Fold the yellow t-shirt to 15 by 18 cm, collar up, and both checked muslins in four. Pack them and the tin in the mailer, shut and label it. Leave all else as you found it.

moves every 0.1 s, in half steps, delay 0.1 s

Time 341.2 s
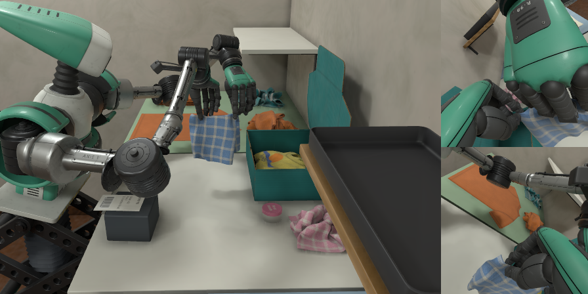C523 R491592533507599508512491599000t516537625i522551626m504549626r487547622l472549609e465587436 L516591534506599486469516594000t516451621i524443627m505461620r487453622l472451609e461596613

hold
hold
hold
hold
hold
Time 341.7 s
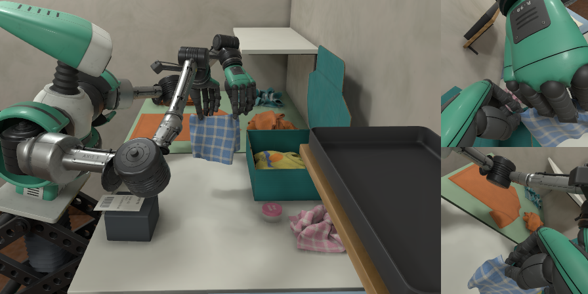C523 R491592533507599508512491599000t516537625i522551626m504549626r487547622l472549609e465587436 L516591534506599486469516594000t516451621i524443627m505461620r487453622l472451609e461596613

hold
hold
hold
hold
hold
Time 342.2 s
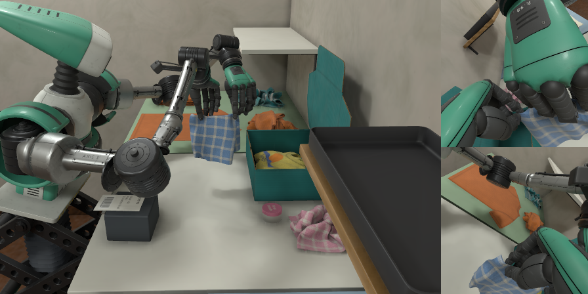C523 R491592533507599508512491599000t516537625i522551626m504549626r487547622l472549609e465587436 L516591534506599486469516594000t516451621i524443627m505461620r487453622l472451609e461596613

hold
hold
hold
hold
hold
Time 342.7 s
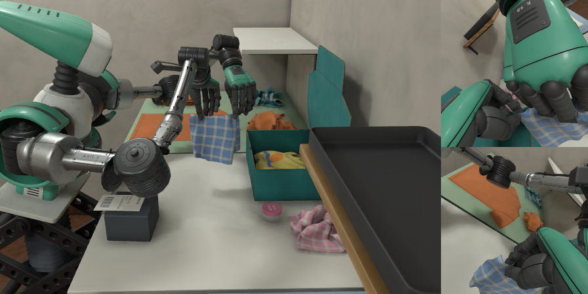C523 R491592533507599508512491599000t516537625i522551626m504549626r487547622l472549609e465587436 L516591534506599486469516594000t516451621i524443627m505461620r487453622l472451609e461596613

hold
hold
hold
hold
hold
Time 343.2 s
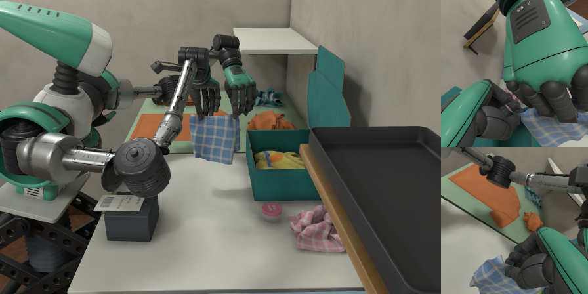C523 R491592533507599508512491599000t516537625i522551626m504549626r487547622l472549609e465587436 L516591534506599486469516594000t516451621i524443627m505461620r487453622l472451609e461596613

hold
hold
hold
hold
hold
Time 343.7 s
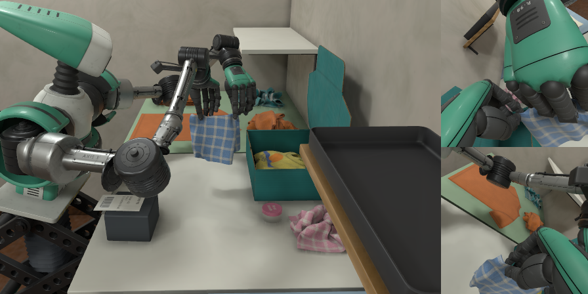C523 R491592533507599508512491599000t516537625i522551626m504549626r487547622l472549609e465587436 L516591534506599486469516594000t516451621i524443627m505461620r487453622l472451609e461596613

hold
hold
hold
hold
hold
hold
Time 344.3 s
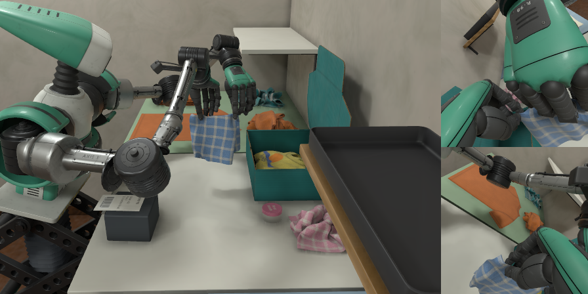C523 R491592533507599508512491599000t516537625i522551626m504549626r487547622l472549609e465587436 L516591535506599486469516594000t516451621i524443627m505461620r487453622l472451609e461596613

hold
R512492500 L512494500498498500500
R529486499 L529486499494498497500
R547480499498500498500 L547480501491496496500
R560478497498502498500 L557478499489496494500
R564476496498502498500 L564478498489496494500
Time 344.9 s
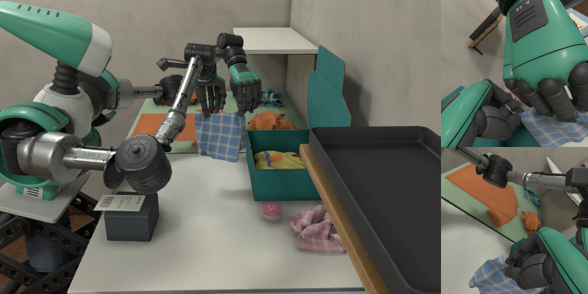C523 R497589533507599508511492599000t516537625i522551626m504549626r487547622l472549609e466585438 L522589534508598482467519593000t516451621i524443627m505461620r487453622l472451609e463596610

R564480494499502496500 L564482496489494494500
R566484494 L566486496489494494500
R567488492498502498500 L566490496489494494500
R566494494496502497500 L566494494489496496500
R568498495 L566498494489496496500
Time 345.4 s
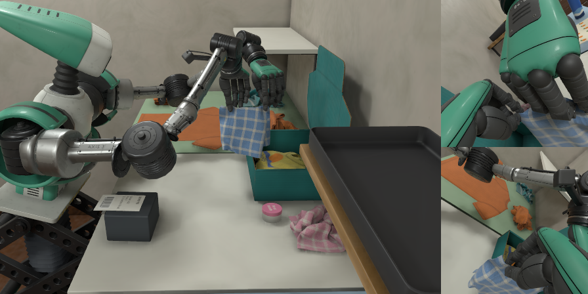C523 R514585531509599506513493599000t516537625i522551626m504549626r487547622l472549609e468581446 L539585533513595473465530589000t516451621i524443627m505461620r487453622l472451609e467593602

R569498493498502498500e501476535 L567500492489496496500
R567500490498502500500 L567502490489496496500
R567500489498504500500 L567500489488496498500
R565504488496502499500 L565504488488496498500
R552518484 L552520485486498497500
